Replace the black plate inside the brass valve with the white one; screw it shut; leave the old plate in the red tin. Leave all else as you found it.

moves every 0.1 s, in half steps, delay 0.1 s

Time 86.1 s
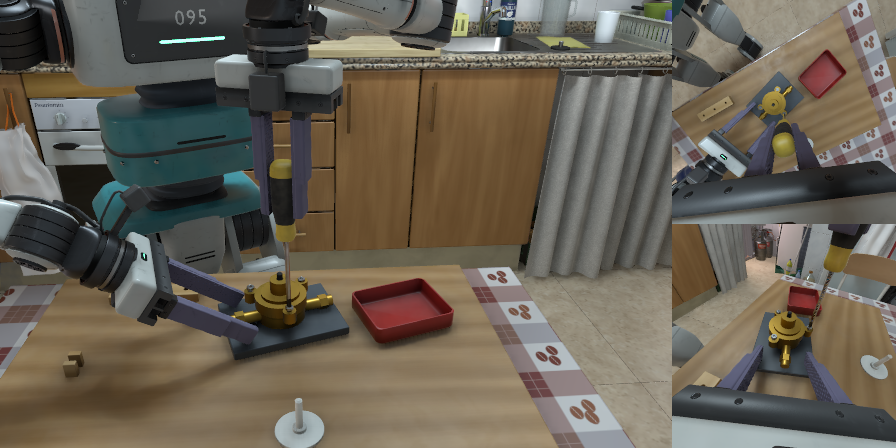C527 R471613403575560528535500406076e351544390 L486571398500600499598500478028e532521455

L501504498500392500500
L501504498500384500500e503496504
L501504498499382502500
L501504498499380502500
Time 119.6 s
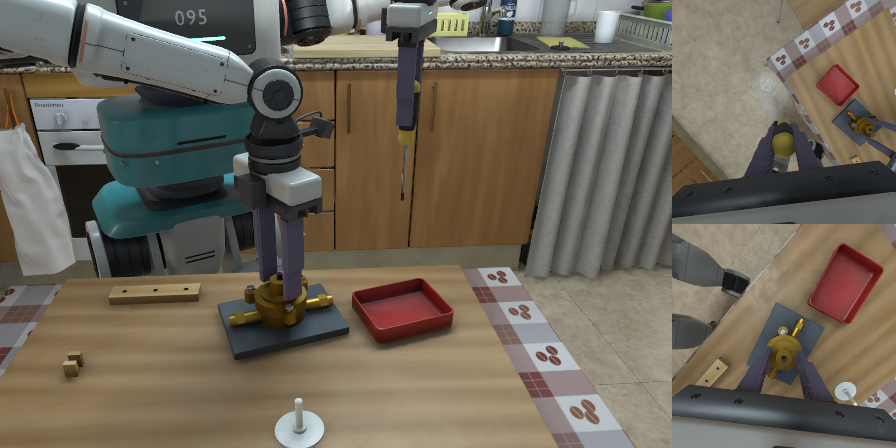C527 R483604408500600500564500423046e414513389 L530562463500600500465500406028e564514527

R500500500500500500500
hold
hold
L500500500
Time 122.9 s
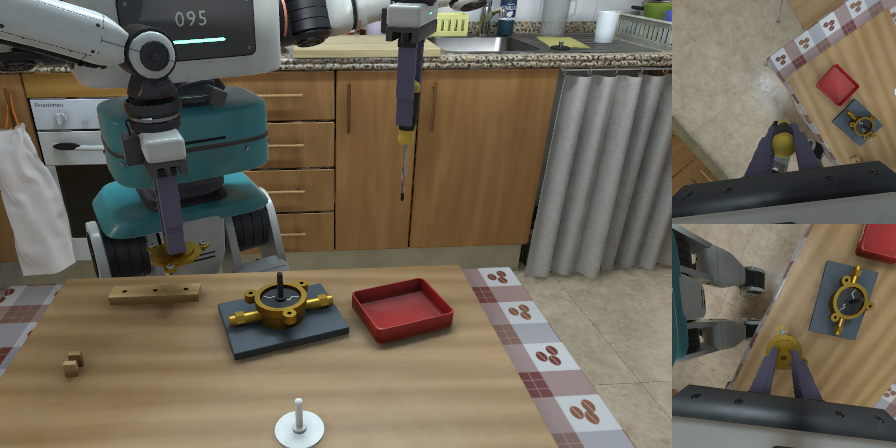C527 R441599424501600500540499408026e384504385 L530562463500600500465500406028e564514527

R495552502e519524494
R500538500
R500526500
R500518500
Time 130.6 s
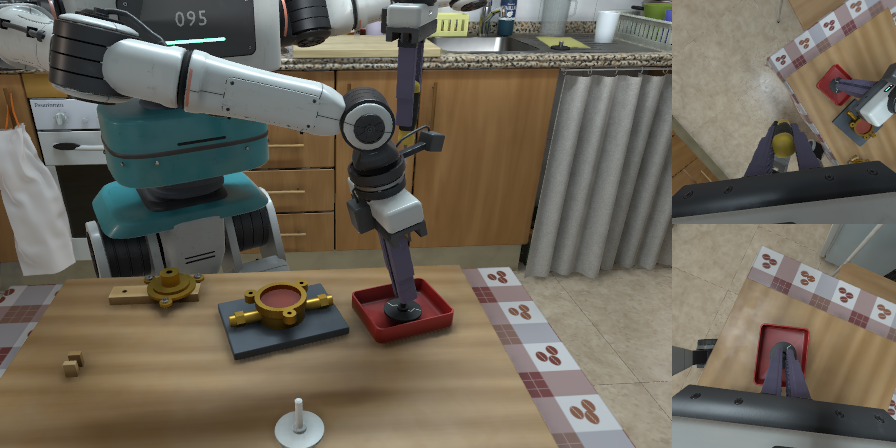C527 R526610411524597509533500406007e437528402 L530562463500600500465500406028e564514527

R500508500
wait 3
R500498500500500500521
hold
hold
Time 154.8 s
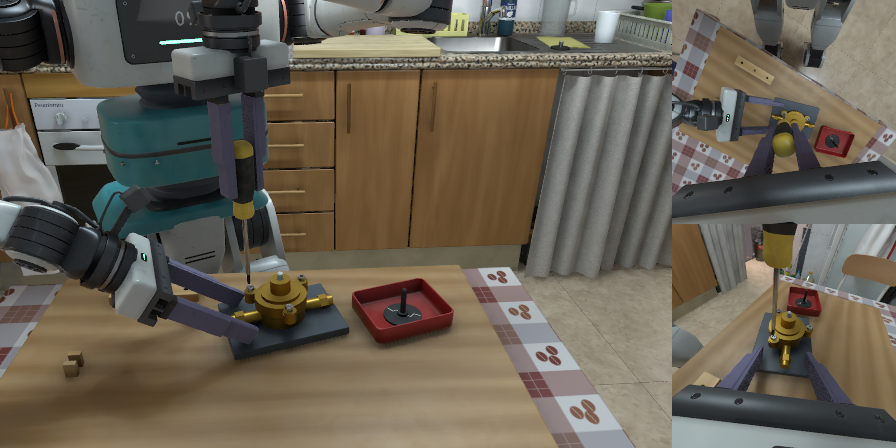C527 R471613403575560528535500406076e351545390 L472569410500600499556501583028e531514455

L501500498500382500500
L501502498500384500500e500484504
L500502500500384500500
L500500500502384501500
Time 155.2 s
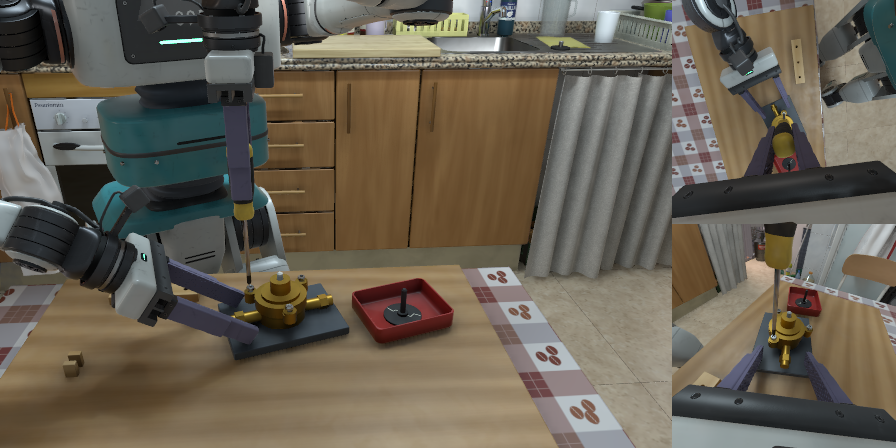C527 R471613403575560528535500406076e351545390 L472569410500600499481501598028e531512455

L500500500502384501500
L501500498500382500500e498482504
L498500499500382500500
L500500500500384500500
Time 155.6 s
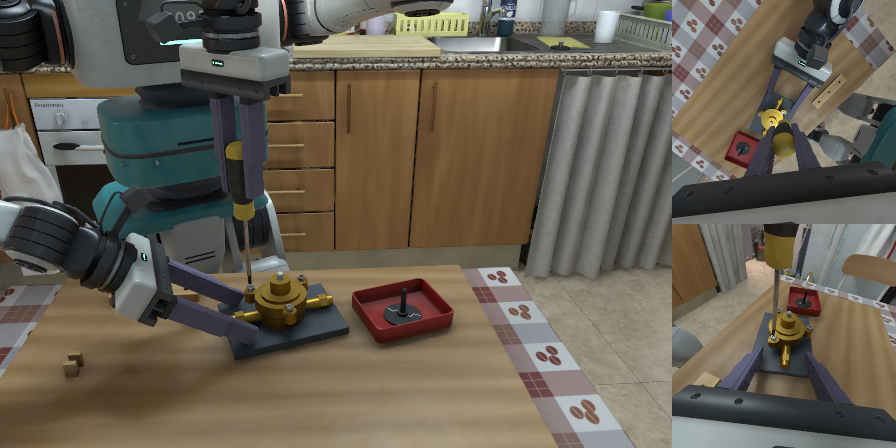C527 R471613403575560528535500406076e351545390 L472569410500600500411500546028e531509456

L501502498499392502500e498484504
L501510498499434502500
L501514498500478500500
L501512498502496501500
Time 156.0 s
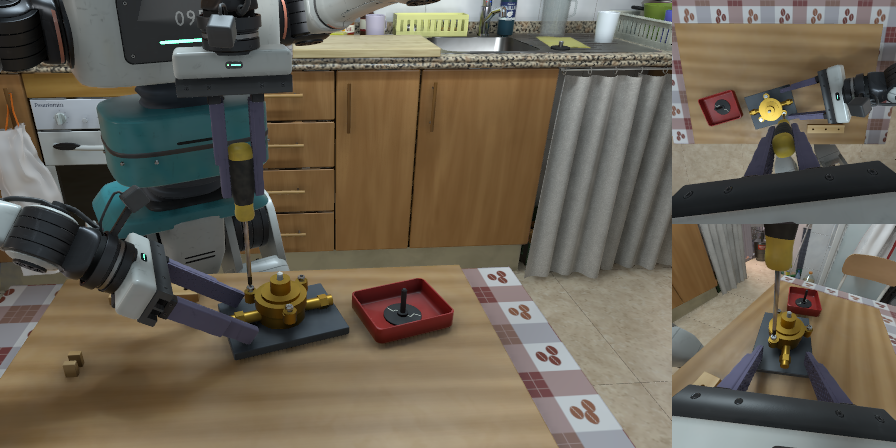C527 R471613403575560528535500406076e351545390 L472570410500600499403500475028e531506457

hold
hold
L500506500500530500500
L500506500500562500500
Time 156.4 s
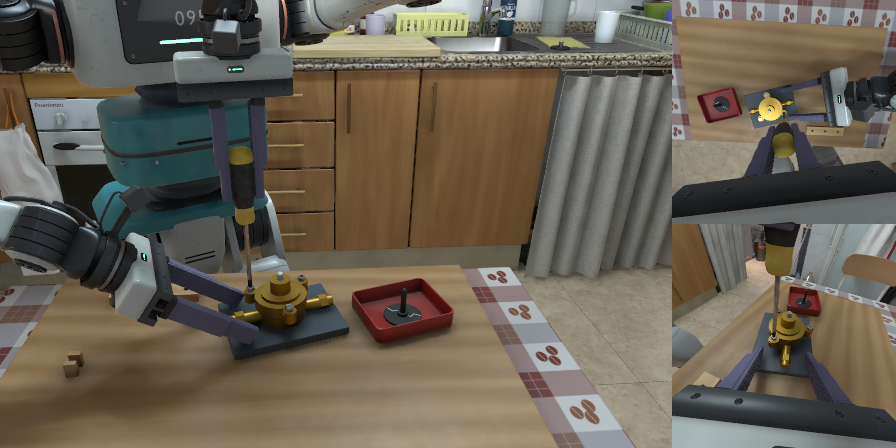C527 R471613403575560528535500406076e351545390 L472571410500600500404500473028e531507457

L501506498500588500500e503510499
L501506498500608500500
L501506498500618500500
L501506498502620501500
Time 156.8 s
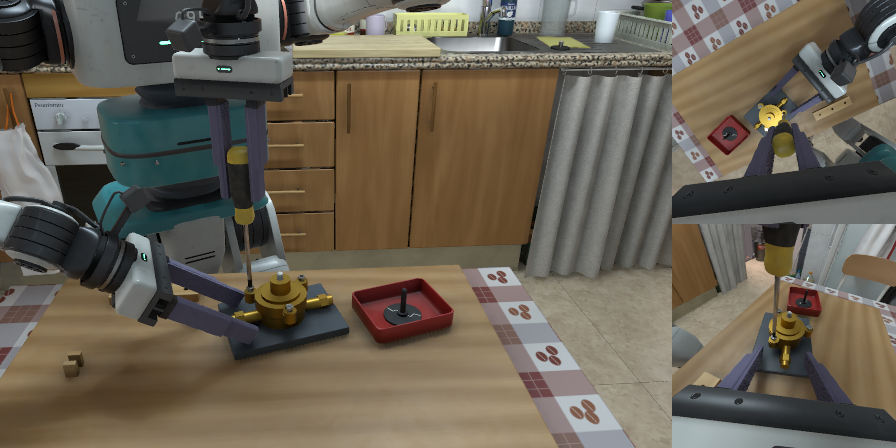C527 R471613403575560528535500406076e351545390 L472571410500600499406501535028e531509456

L501506498502620501500e502516496
L501506498500620500500
L501506498500618500500
L499506497500618500500e501514498
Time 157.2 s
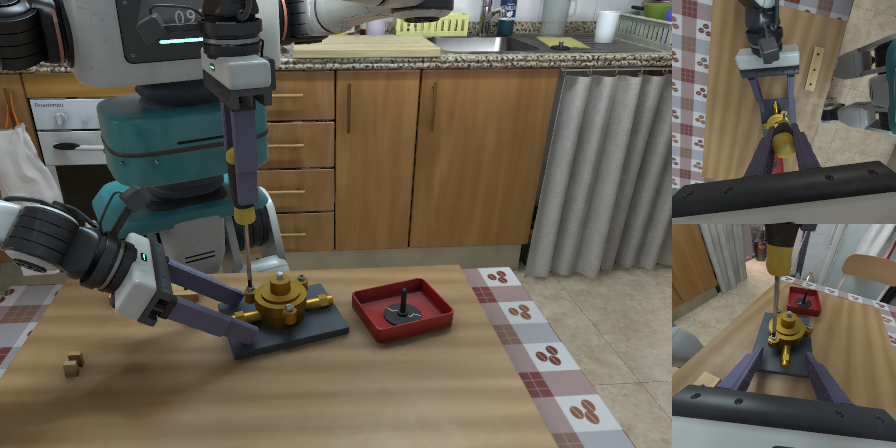C527 R471613403575560528535500406076e351544390 L472571410500600499469501595028e531512455

L499506497500620500500
L499506497500620500500
L501506498502620501500e501512498
L501506498502616501500
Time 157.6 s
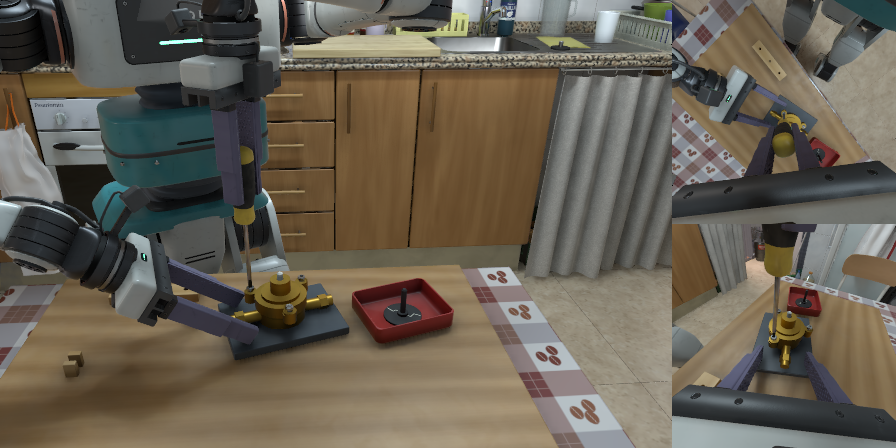C527 R471613403575560528535500406076e351545390 L472571409501600499555500584028e531515455

L500506500500598500500
L500504500500572500500
L500496500
L501488498502496501500
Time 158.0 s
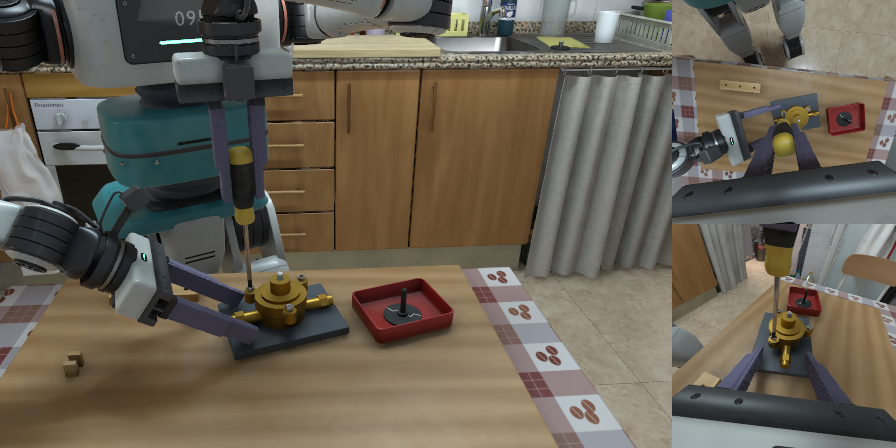C527 R471613403575560528535500406076e351545390 L472571409500600499597500524028e531517454

L501488498502458501500
L501496498500426500500e499486502
L500500500500402500500
L502500501500388500500
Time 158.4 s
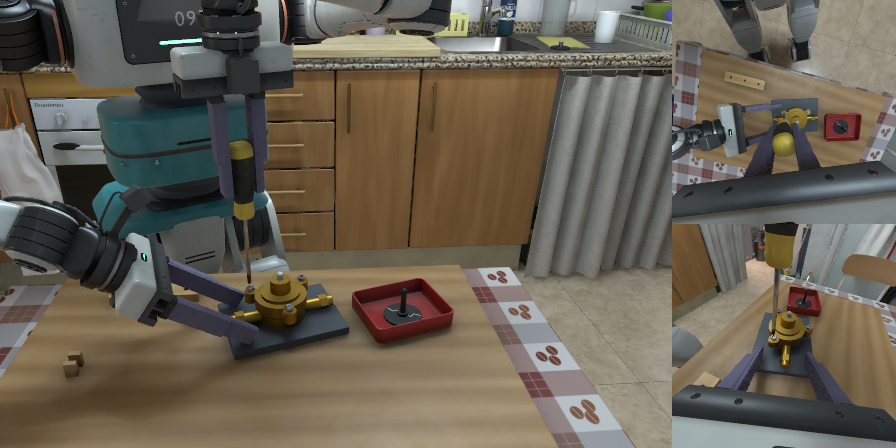C527 R471613403575560528535500406076e351545390 L472569409500600500580500560028e531515455

L503500499500384500500e504484506
L501502498500384500500
L500502500500384500500
L500500500499384502500e502484505
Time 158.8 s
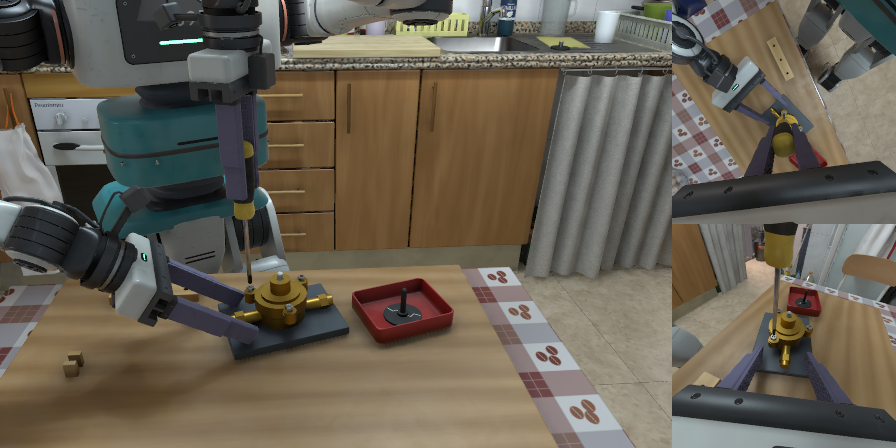C527 R471613403575560528535500406076e351545390 L472569410500600499515500599028e531513455

L501500498501384503500
L501500498502382501500
L498500499502382501500
L498502499500384500500e496482503
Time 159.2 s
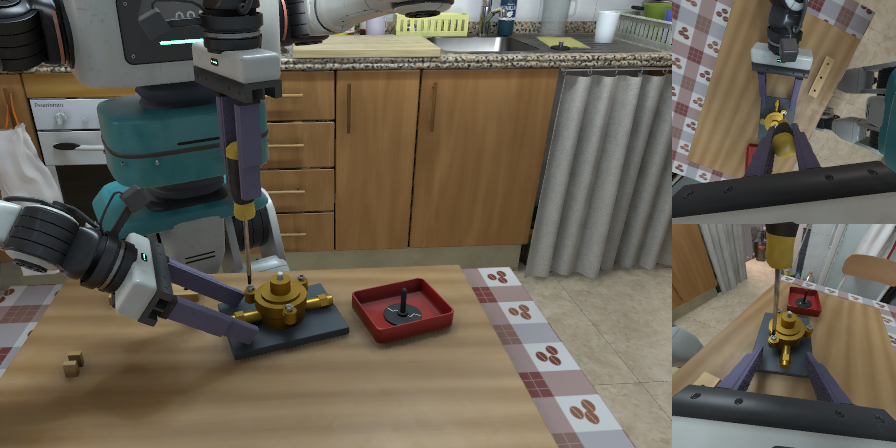C527 R471613403575560528535500406076e351545390 L472569410500600500424500565028e531509456

L500502500500384500500
L500500500500384500500e499478506
L501500498502382501500
L499500497499382502500
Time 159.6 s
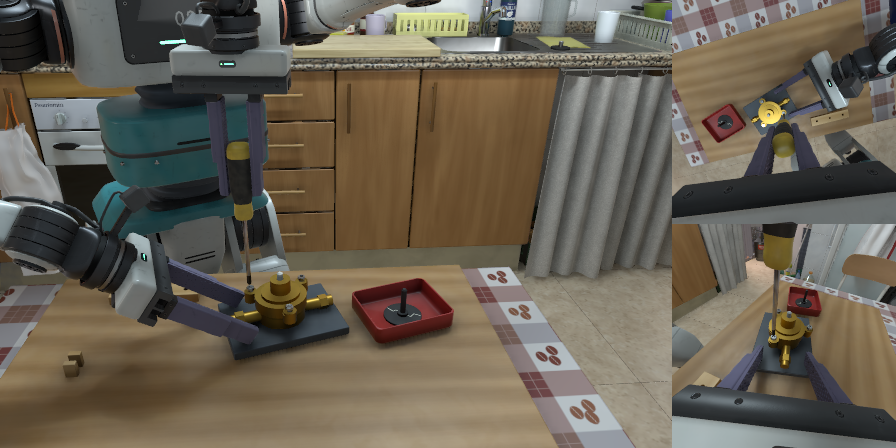C527 R471613403575560528535500406076e351544390 L472570410500600500400500493028e531506457

L501502498499384502500e496478507
L501500498500384500500
L501500498502382501500
L499500497499384502500e495476506
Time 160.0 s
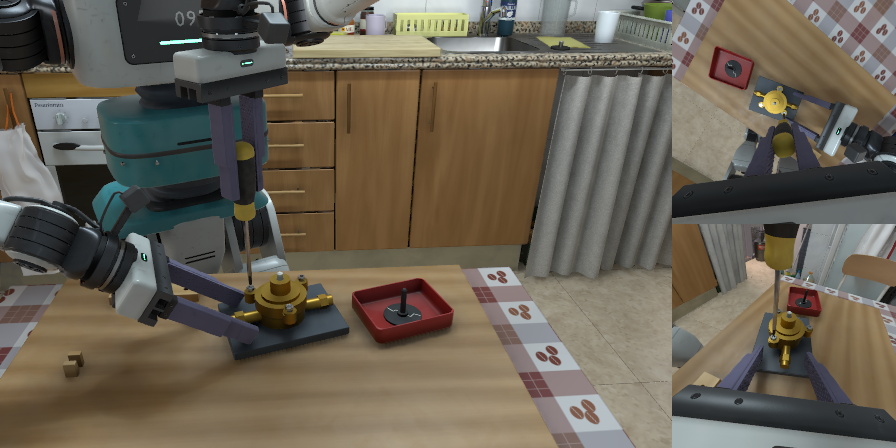C527 R471613403575560528535500406076e351545390 L472569410500600500444500417028e530501458

L501500498499396502500
L500502500500414500500
L501510498500450500500
L499514497500484500500
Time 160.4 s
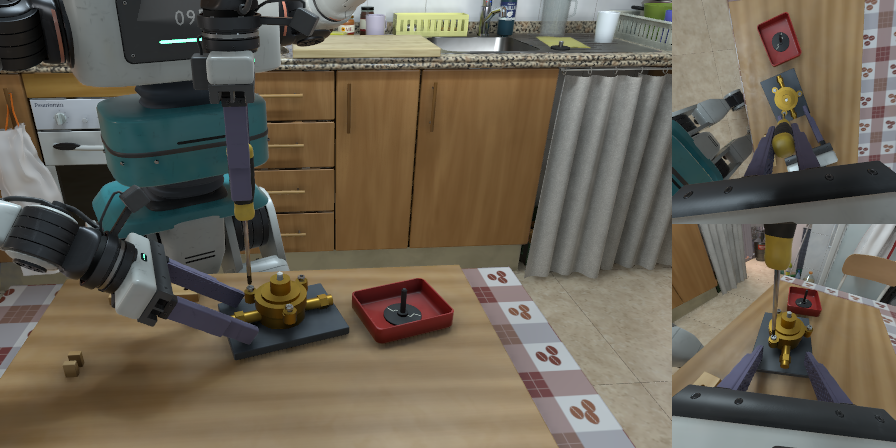C527 R471613403575560528535500406076e351544390 L472570410500600500519500402028e529497459

L501510498
hold
hold
L501506498500542500500
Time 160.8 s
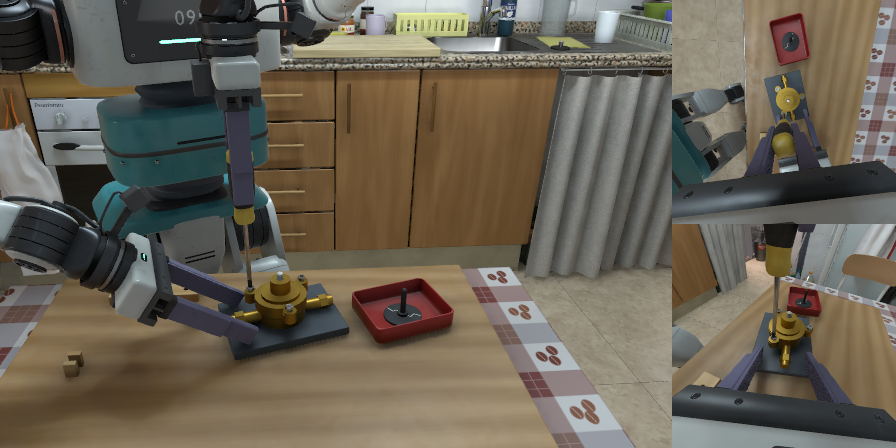C527 R471613403575560528535500406076e351544390 L472571410500600499526499404028e528497459

L500506500500584500500e506516496
L503506499500604500500
L501506498502614501500
L501506498502618501500e507524495
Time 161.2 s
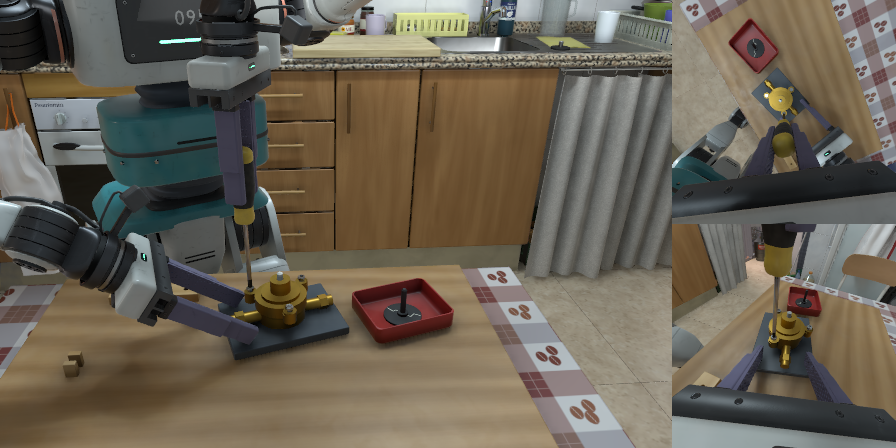C527 R471613403575560528535500406076e351544390 L472571410500600499465499406028e529500458

L500506500500620500500
L500506500500620500500
L501506498500618500500e504522496
L501506498502618501500
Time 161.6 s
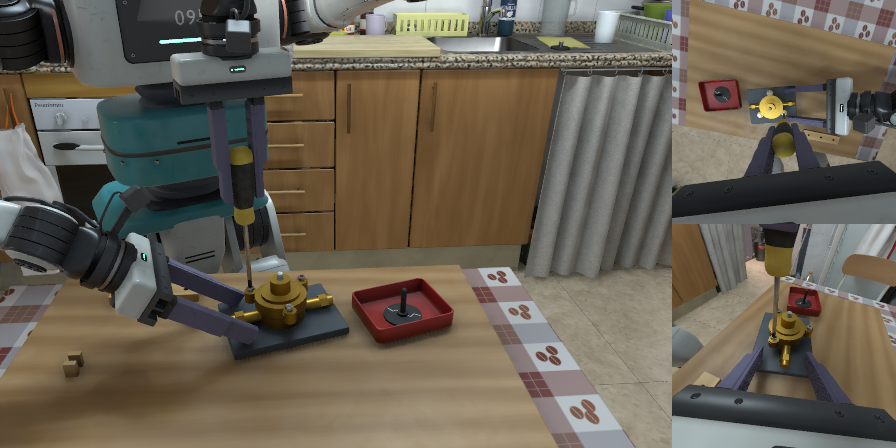C527 R471613403575560528535500406076e351544390 L472571410501600499405500469028e530505457

L501506498500620500500
L501506498500620500500e504518497
L501506498500620500500
L501506498500620500500
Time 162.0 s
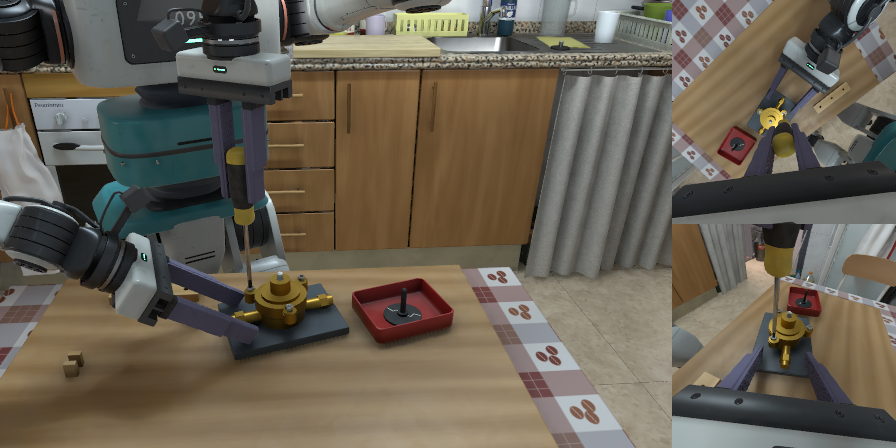C527 R471613403575560528535500406076e351545390 L472571410500600499416501555028e531509456

L501506498502620501500e502516496
L501506498502618501500
L499506497500618500500
L499506497500620500500
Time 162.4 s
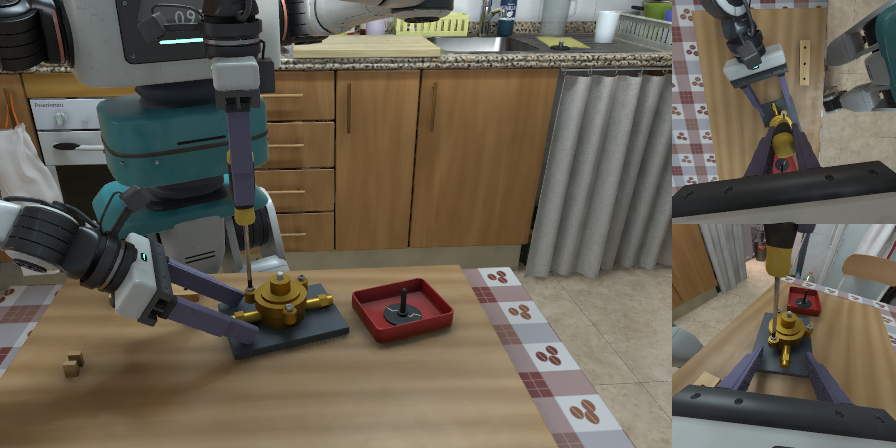C527 R471613403575560528535500406076e351545390 L472571410500600499490501600028e531512455

L499506497500620500500e501512498
L501506498502620501500
L501506498502618501500
L498506499500610500500
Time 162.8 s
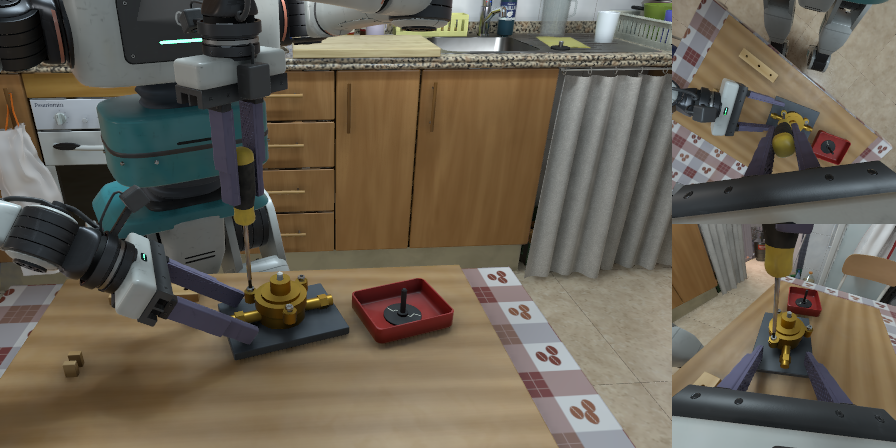C527 R471613403575560528535500406076e351545390 L472571409500600499572500569028e531515455

L500504500500594500500e502504501
L501496498502550501500
L501488498502502501500
L500488500500458500500
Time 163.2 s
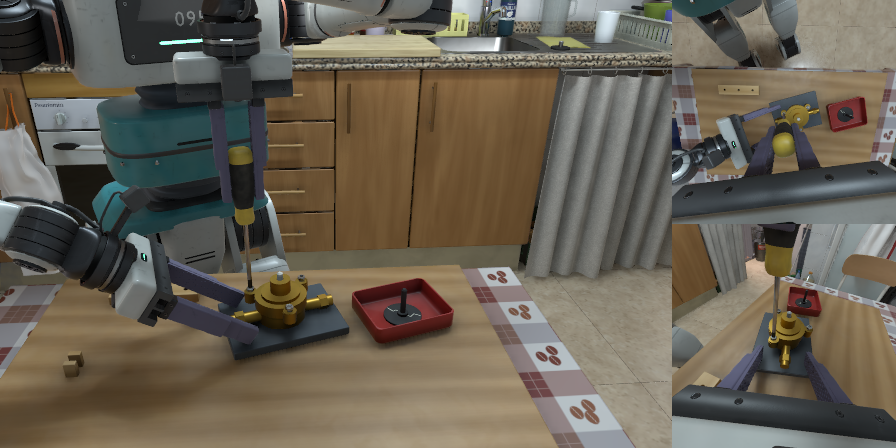C527 R471613403575560528535500406076e351545390 L472571409500600500597500525028e531516455

L500496500500424500500
L501500498500402500500
L501500498500390500500e501488503
L500500500499384502500
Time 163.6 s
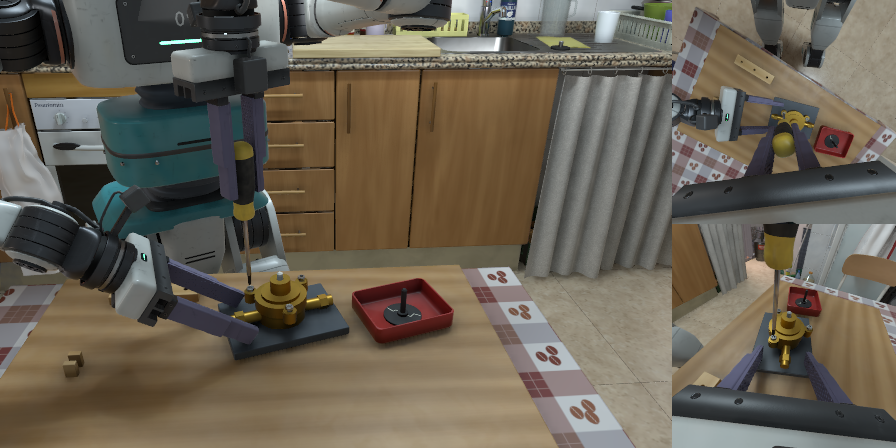C527 R471613403575560528535500406076e351545390 L472569409500600499565500576028e531515455

L503500499499384502500e502484505
L503502499502384501500
L500500500502382501500
L500500500500382500500e498482504
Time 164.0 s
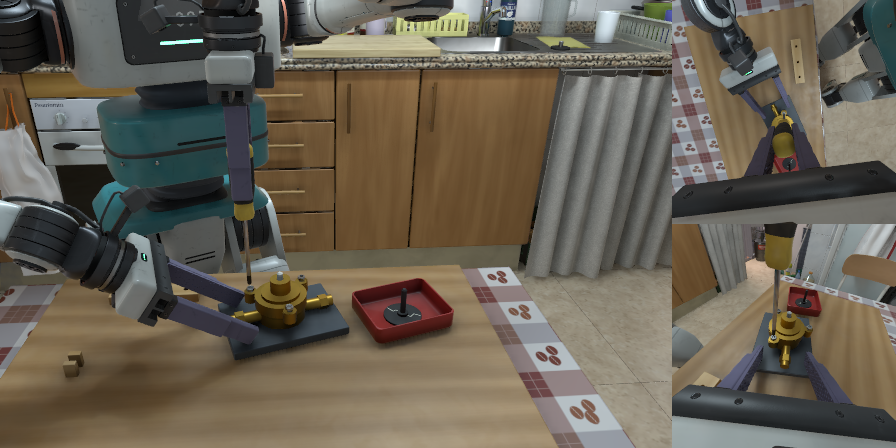C527 R471613403575560528535500406076e351545390 L472570410500600500481500598028e531511456

L500500500500384500500
L500500500502384501500
L501502498502384501500e498482504
L499502497499384502500
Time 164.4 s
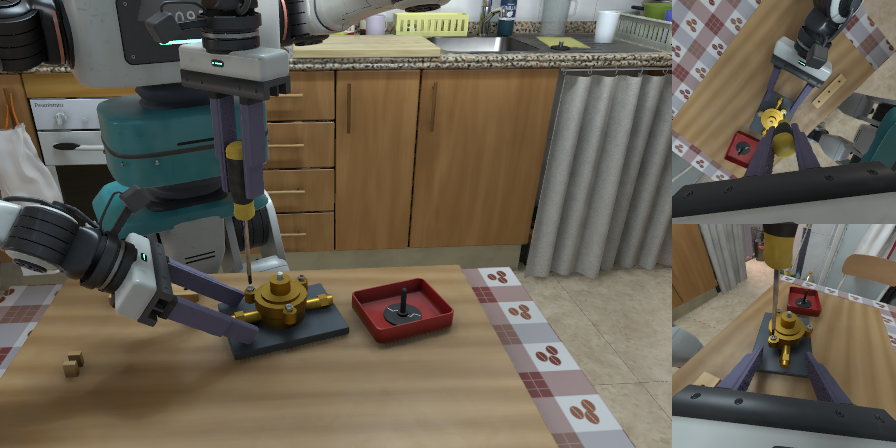C527 R471613403575560528535500406076e351545390 L472570410500600500411500547028e531508456

L498500499499382502500
L501500498500382500500e495476506
L501502498502384501500
L499500497500384500500
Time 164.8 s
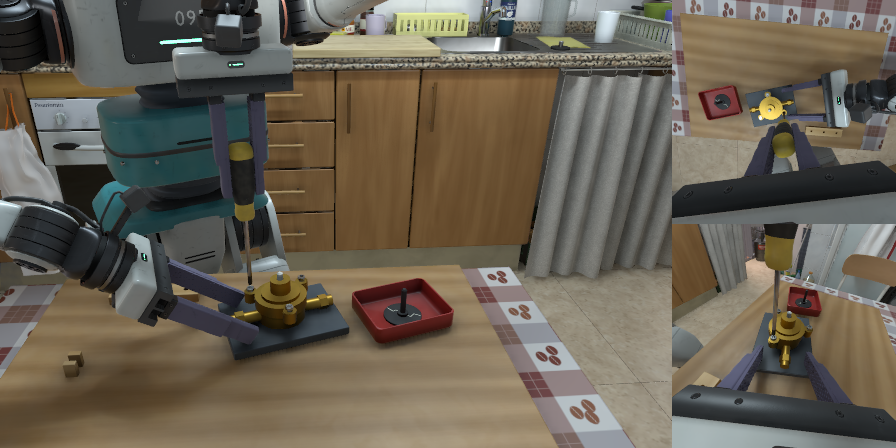C527 R471613403575560528535500406076e351545390 L472570410500600500414500450028e530503458

L501500498500382500500e495476506
L499500497499382502500
L498500499499386502500
L501500498500396500500e492478507
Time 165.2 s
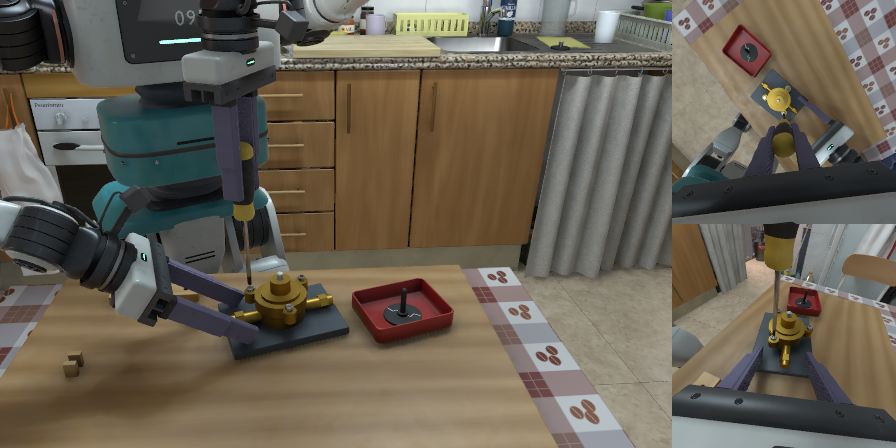C527 R471613403575560528535500406076e351544390 L472570410500600499485499401028e529498459

L501502498500414500500
L501508498500450500500
L501514498
L501512498500498500500
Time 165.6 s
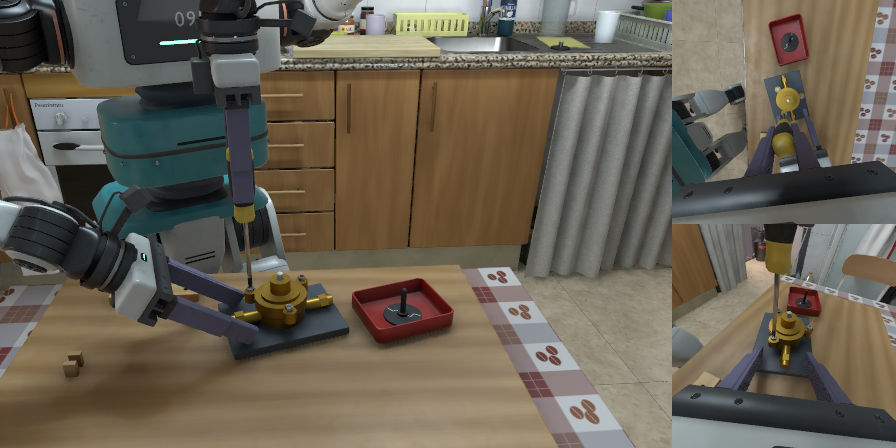C527 R471613403575560528535500406076e351545390 L472571410500600499526499403028e528495459

hold
hold
L501506498502542501500
L500506500500584500500e507518495
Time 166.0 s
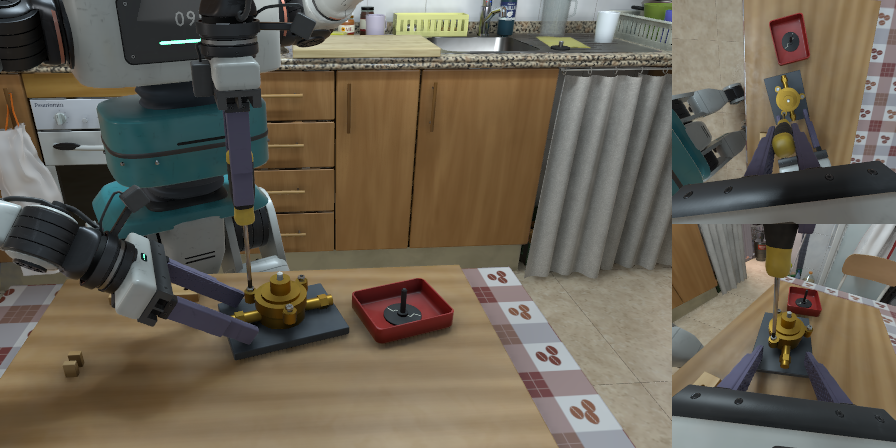C527 R471613403575560528535500406076e351545390 L472571410500600499522499402028e528496459

L500506500500604500500
L503506499502614501500e509522496
L503506499502618501500
L503506499500618500500
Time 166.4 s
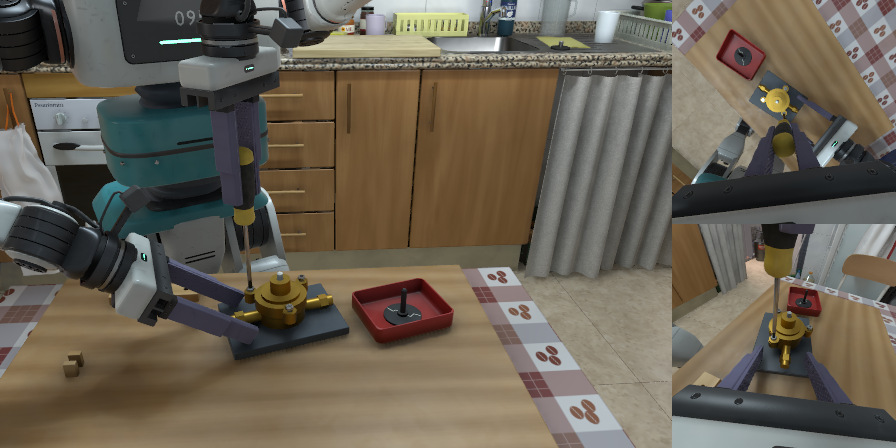C527 R471613403575560528535500406076e351545390 L472571410500600499436500423028e530501458

L501506498500620500500
L501506498500620500500e504520496
L501506498500618500500
L501506498500618500500
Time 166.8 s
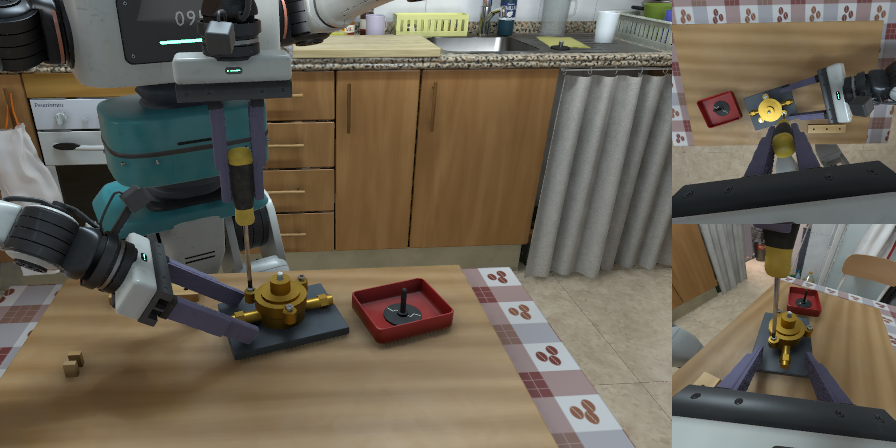C527 R471613403575560528535500406076e351545390 L472571410500600499400500502028e531506457

L501506498500620500500
L501506498500620500500e504516497
L501506498500620500500
L501506498500620500500
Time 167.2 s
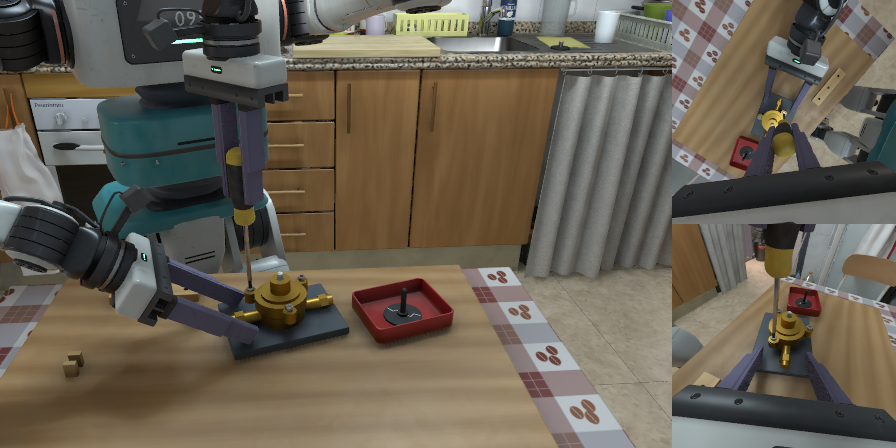C527 R471613403575560528535500406076e351545390 L472571410500600499431501572028e531509456

L501506498502620501500e502518496
L499506497502618501500
L499506497500618500500
L499506497500620500500e503512499
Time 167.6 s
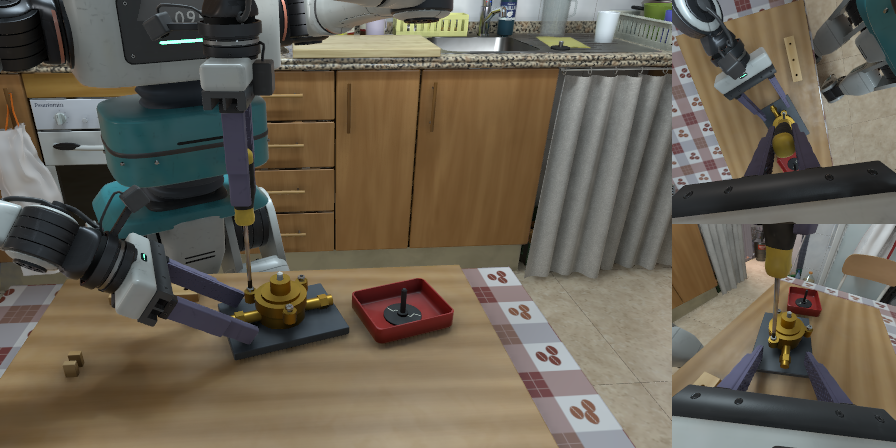C527 R471613403575560528535500406076e351545390 L472571410501600499524500597028e531513455

L501506498502620501500
L501506498502618501500
L500506500500610500500
L500504500500594500500
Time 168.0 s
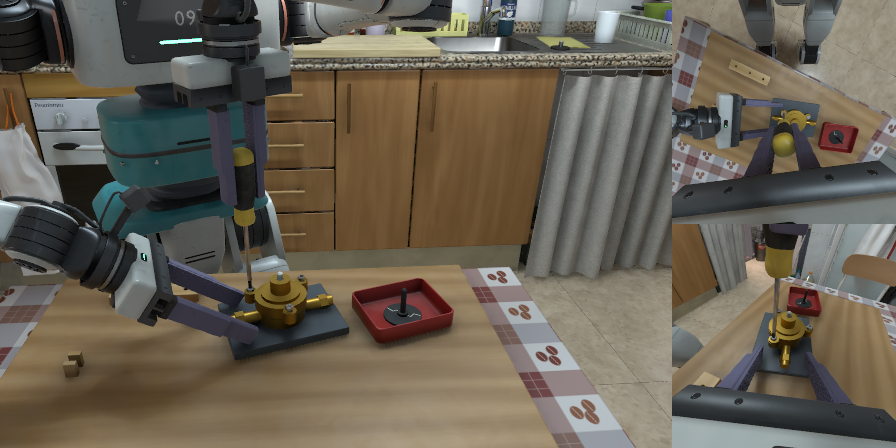C527 R471613403575560528535500406076e351545390 L472571409501600499590500544028e531516454

L501496498502550501500
L501488498502502501500e499488502
L500488500500458500500e497484501
L501496498500424500500e501488503
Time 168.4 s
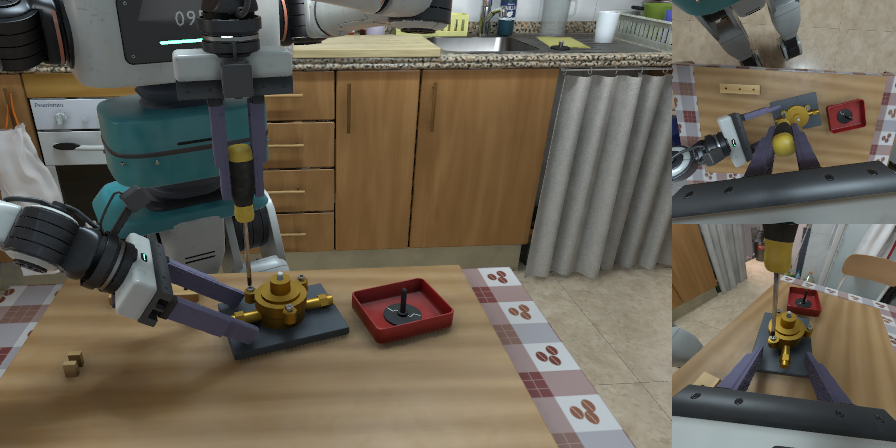C527 R471613403575560528535500406076e351545390 L472570409500600500595500531028e531515454

L501500498499402502500
L503500499500390500500
L502500501502384501500e500484504
L500502500502384501500
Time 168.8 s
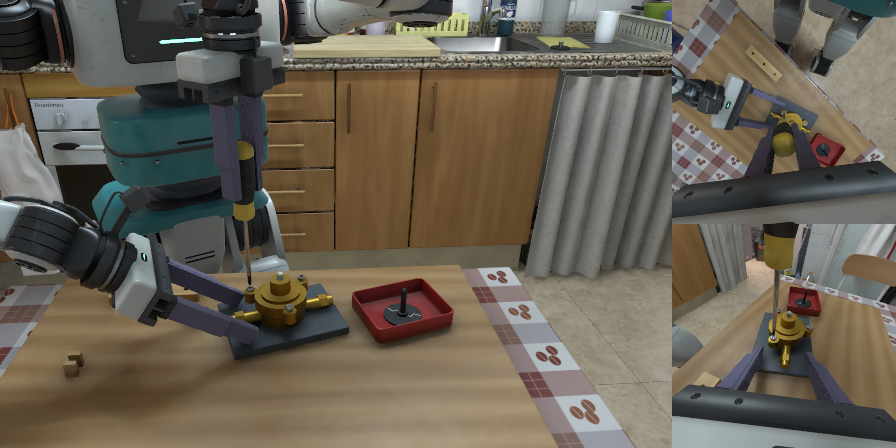C527 R471613403575560528535500406076e351545390 L472570410500600500536500593028e531512455

L501500498500384500500
L501500498500384500500e500484504
L500500500500382500500
L500502500500382500500
